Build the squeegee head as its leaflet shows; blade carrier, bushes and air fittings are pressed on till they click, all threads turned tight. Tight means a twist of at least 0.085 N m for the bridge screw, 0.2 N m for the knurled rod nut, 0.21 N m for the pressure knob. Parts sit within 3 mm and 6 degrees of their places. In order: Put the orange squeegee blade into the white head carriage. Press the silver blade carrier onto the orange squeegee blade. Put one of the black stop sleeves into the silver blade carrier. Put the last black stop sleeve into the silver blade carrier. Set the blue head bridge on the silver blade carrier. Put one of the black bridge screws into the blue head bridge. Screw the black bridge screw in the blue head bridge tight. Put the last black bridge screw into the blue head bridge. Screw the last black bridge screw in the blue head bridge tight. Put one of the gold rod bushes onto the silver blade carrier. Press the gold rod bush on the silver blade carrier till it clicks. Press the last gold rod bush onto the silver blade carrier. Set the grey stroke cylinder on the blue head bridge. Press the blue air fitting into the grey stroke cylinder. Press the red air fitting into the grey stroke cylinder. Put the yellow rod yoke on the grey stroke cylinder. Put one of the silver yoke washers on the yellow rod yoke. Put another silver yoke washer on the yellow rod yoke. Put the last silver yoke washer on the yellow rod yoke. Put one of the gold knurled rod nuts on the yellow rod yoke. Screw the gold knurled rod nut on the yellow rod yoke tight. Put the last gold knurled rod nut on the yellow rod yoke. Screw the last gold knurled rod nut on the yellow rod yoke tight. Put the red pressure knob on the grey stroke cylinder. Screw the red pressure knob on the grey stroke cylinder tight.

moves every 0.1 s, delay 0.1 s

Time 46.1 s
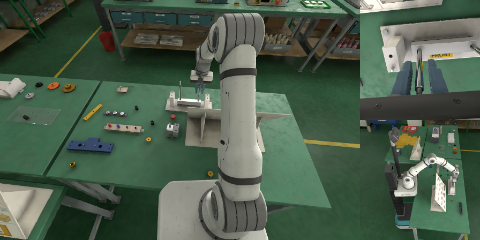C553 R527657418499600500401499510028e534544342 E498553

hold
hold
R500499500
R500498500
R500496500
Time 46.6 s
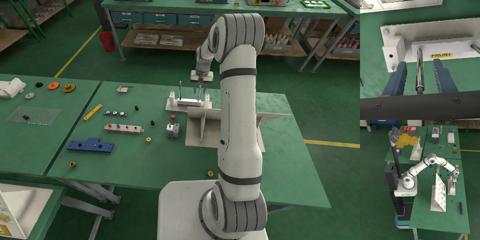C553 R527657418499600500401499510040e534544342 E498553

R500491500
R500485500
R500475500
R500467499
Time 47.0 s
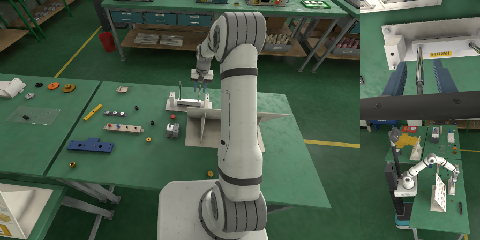C553 R527654418499600500401499510040e534543341 E498553

R500461499
R500459499
R497462500
R491468500499502500500
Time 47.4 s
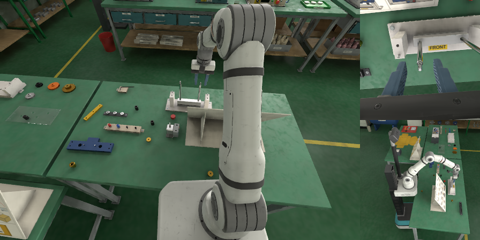C553 R527639418499600500401499510040e534537335 E498553

R478477499497504501500
R465484498495507501500
R452492498493509501500
R443497497493511501500
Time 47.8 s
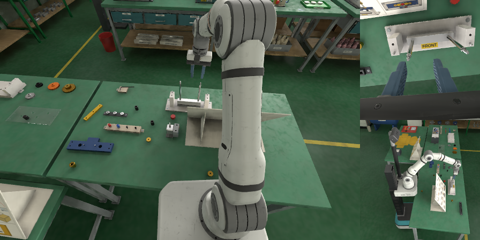C553 R519629417498600497401499515040e531536333 E498553

R439502497492512502500
R439506496492512503500
R441513497492512503500
R442521497492512504500
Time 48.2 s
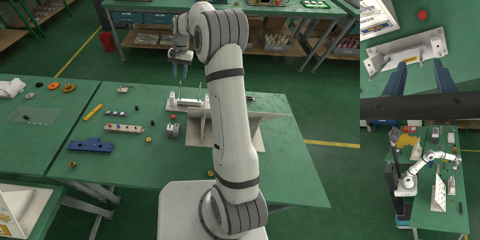C553 R496629416495599487405500531040e521542338 E498553

R444529497492512504500
R447534498493512505500
R448537498493512505500
R448537498493513505500
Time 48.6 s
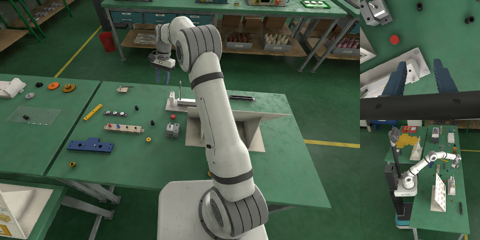C553 R473640414488597477411500546040e511553345 E498553

R447537498493513505500
R447537498494513505500
R448537498494512506500
R450535499495511506500
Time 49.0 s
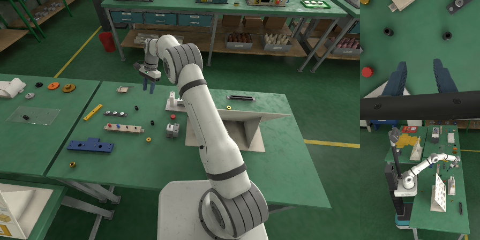C553 R452654413478593471421500561040e502568351 E498553

R457530500496510506500
R465524500497509505500
R478515500498506503500
R488508500499503502500
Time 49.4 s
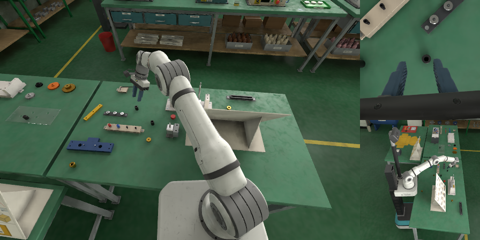C553 R434667412467589468430500572040e495582354 E498553

hold
hold
hold
hold
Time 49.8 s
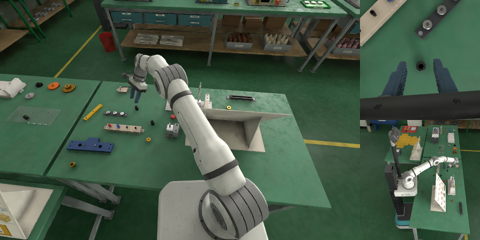C553 R431669412465588468432500573040e494585354 E498553

R500505500
R499511499
R499521499
R499528499
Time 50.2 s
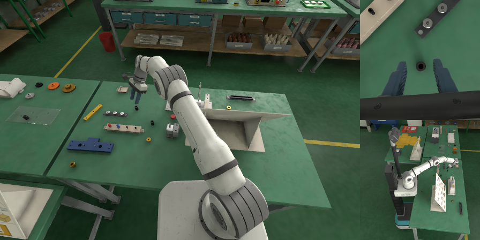C553 R431672412465588468432500573040e494586354 E498553

R500531499
R500528499
R500519499
R500511500
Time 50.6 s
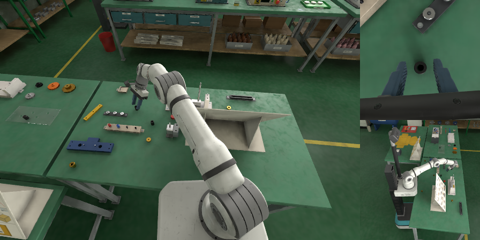C553 R431683411465588468432500573040e493593356 E498553

R500504500
hold
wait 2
R500500500500500500460
hold
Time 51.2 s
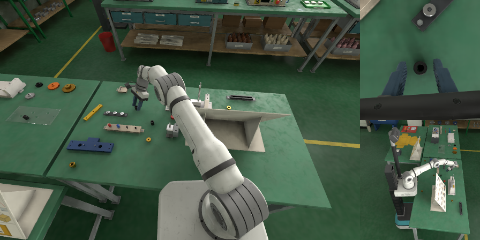C553 R431685411465588468432499573040e492595356 E498553

hold
hold
hold
hold
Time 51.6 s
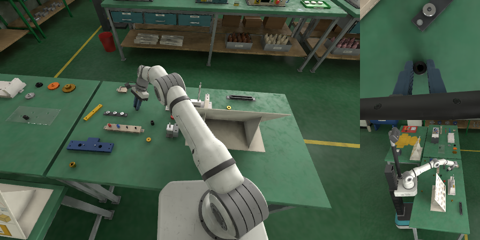C553 R431685411465588468432500573019e492595356 E498553

R500499500
R500498500
R500496500
R501490499
R503483499
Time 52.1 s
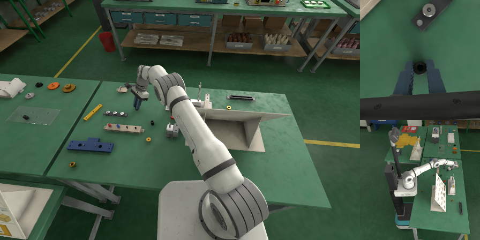C553 R431685411465588468432499573019e493595356 E498553

R509474500
R517467500500499500500
R528461500500498500500
R537458500500497500500
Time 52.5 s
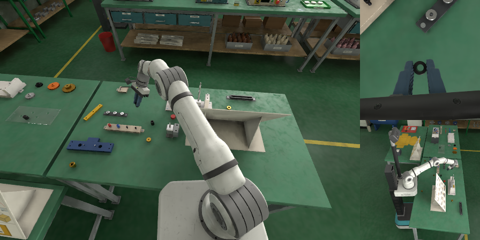C553 R434676411465588468432499573019e495586355 E498553

R543456500500497499500
R545455500499497499500
R546455500499496499500
R547456500499496500500
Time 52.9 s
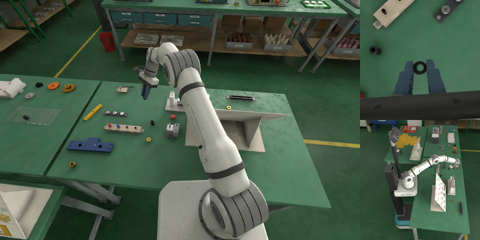C553 R450658412466588467429499571019e504570353 E498553

R547456500500496500500
R547456500500497500500
R547456500500497499500
R548458501500496499500
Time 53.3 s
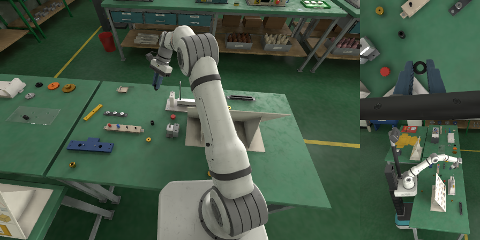C553 R469641412468588466426499567019e514557349 E498553

R551465501499496500500
R554474500499496500500
R558485500499497500500
R561492500500497499500
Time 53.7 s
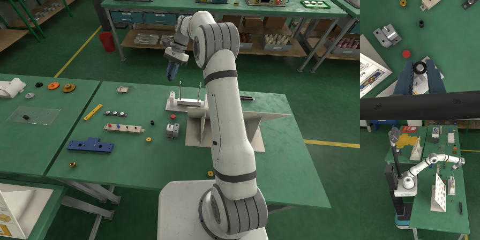C553 R489627413469588464423499563019e525550346 E498553

R561499500500497499500
R558502501500497500500
R546509500500497500500
R533514500
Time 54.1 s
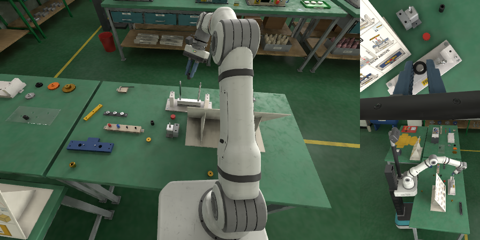C553 R513625414471588463420499560019e535548346 E498553

R518517500500499499500
R508516500
R502512500
R500506500
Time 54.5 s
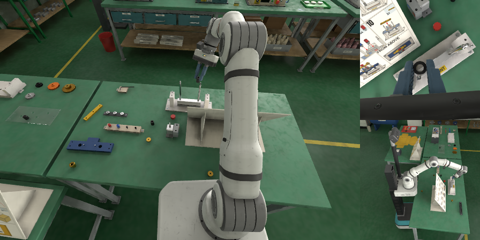C553 R523631414472588462419500559019e540550348 E498553

hold
R500500500
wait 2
R505500503
R509500506
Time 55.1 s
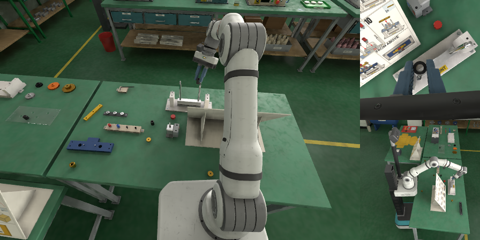C553 R523633414472588462419500559019e540551348 E498553

R511501508500499500500
R509502506
R505503503
R502504501501500499500
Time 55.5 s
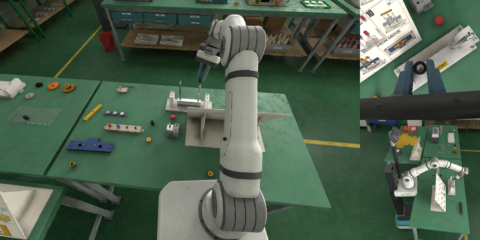C553 R526633417472588462419500558019e541554350 E498553

R500508500
R499511500
R500515500
R500515500
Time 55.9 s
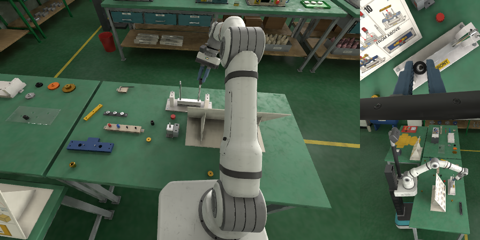C553 R527636417473589463419500558019e541554351 E498553

R500513499
R500509500
hold
hold
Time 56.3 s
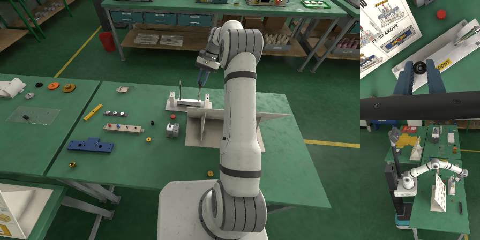C553 R527642417473589463419500558019e541556352 E498553

hold
R500500499
hold
R500502500
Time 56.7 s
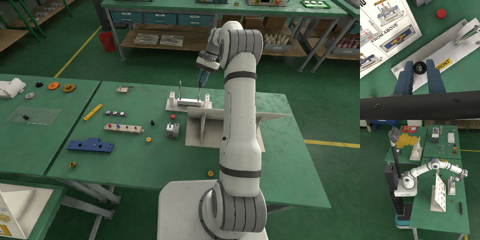C553 R527642417473589463419500558019e541556352 E498553

R500506500
R500515500
R500525500
R500532500
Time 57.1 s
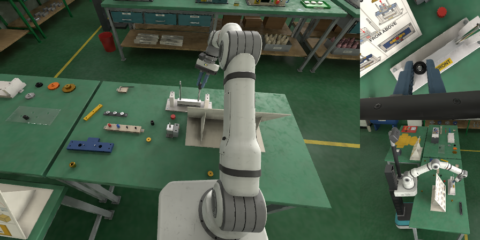C553 R527646417473589463419500558019e541557353 E498553

R500534500
R500534500
R500533500500500500500
R500531500
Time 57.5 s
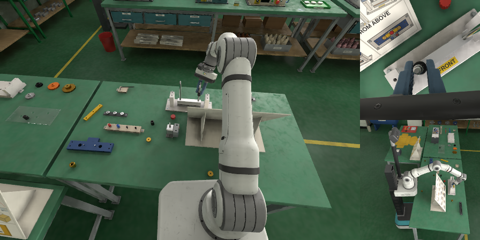C553 R527660417473589462419500558019e541563356 E498553

R500526500
R500519500
R500512499
R500505500
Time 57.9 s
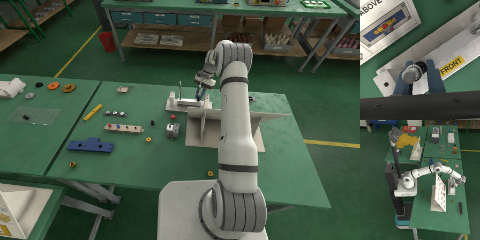C553 R527670417473589462419500558019e541569359 E498553

R500501500
hold
hold
R500501499500500500510
hold
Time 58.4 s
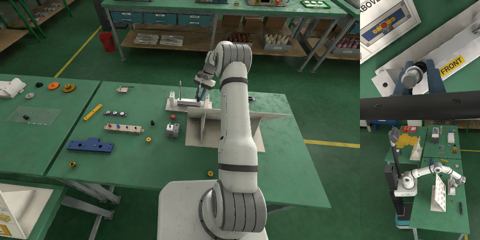C553 R527670417473589462419500558019e541570360 E498553

hold
R500501500
hold
hold
R500499500
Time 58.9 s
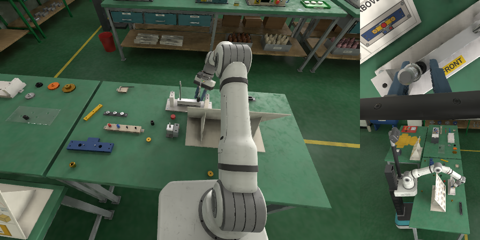C553 R527671417473589462419500558029e542570360 E498553

R501498501
R502494502
R504489504
R506481507
R508473511
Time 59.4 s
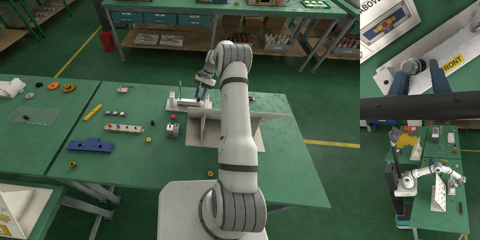C553 R527668418473589462419500558029e542570359 E498553

R509467514
R509465516500501500500
R502468516499503500500
R490475516499506500500
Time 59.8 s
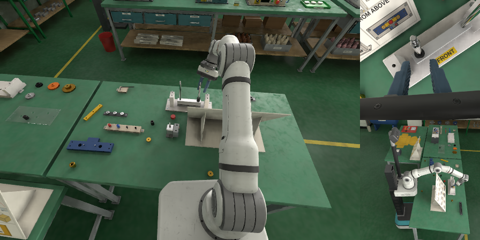C553 R531656423473589462419500558029e544569359 E498553

R473483517500510500500
R457491518500514500500
R445496517500517501500
R438499515500519501500
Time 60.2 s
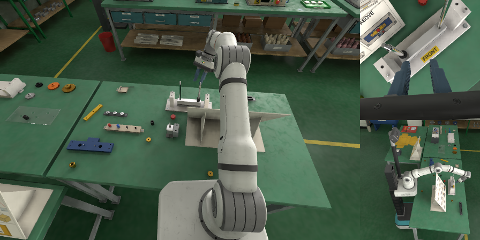C553 R521648430468589466427500568029e540572360 E498553

R436499511501520500500
R436499506501520500500
R437499498501520501500
R440500488500520501500
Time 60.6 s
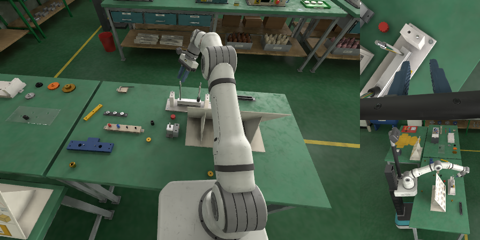C553 R496648434461588475447500585029e530571360 E498553

R446499476500520500500
R452499465500520500500
R461502458501520500500
R469508452501520501500
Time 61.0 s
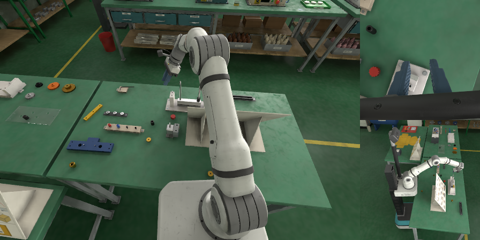C553 R474648426455588487473500596029e521558351 E498553

R477515450500519501500
R483523449500519500500
R487529451500519500500
R489532451500519500500
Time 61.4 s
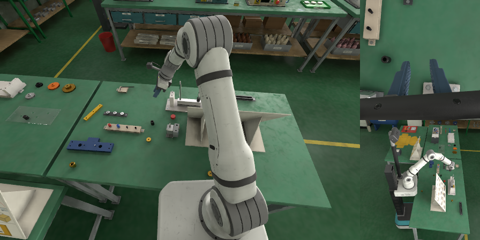C553 R464654406452588500500500600029e516544338 E498553

R492530456499517500500
R494526462499514500500
R496519473500510499500
R498512483500506499500
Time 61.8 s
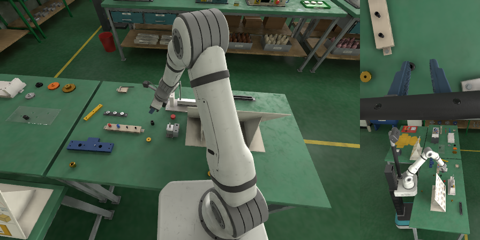C553 R461666389454588511524500597029e511539332 E498553

R498505492500503500500
hold
hold
hold
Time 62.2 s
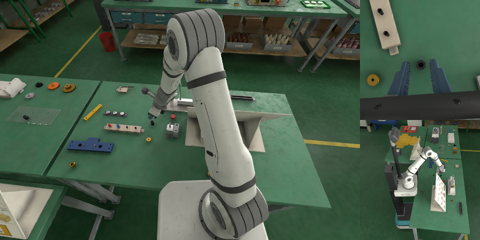C553 R460669384455588514530500595029e509539331 E498553

R500504500500500500511
R499510500
R498520500
R497528500
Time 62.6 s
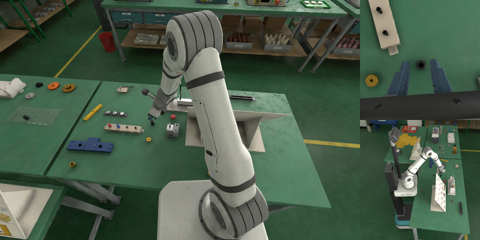C553 R460672384455588514530500595035e508540332 E498553

R498531500
R499528500
R500520500
R500512500
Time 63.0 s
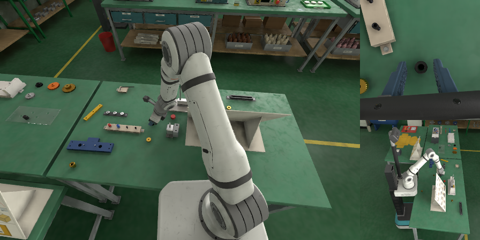C553 R459684384455588514530500595040e505548338 E498553

hold
hold
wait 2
R500500500500500500460
hold
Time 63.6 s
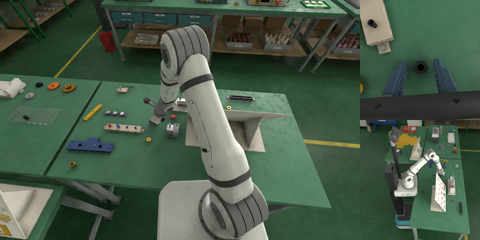C553 R459686384455588514530500595040e504550340 E498553

hold
hold
hold
hold
